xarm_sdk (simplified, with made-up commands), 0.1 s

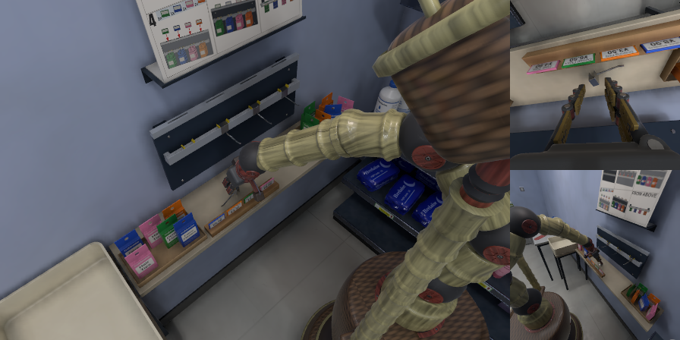R 507 360 67, 46 13 -88, -27 96 0, 42. Base. Camera -162 465 935, 62 -16 -77, -29 -96 -3
arm.set_servo_cartesian([507.5, 360.0, 67.1, 180.0, 28.6, -164.6])
arm.set_gripper_position(267)
base.move(0.0, 0.0, 0.0)

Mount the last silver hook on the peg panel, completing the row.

arm.set_servo_cartesian([506.8, 364.5, 68.9, 180.3, 28.7, -173.9])
base.move(-0.1, 0.1, 0.0)
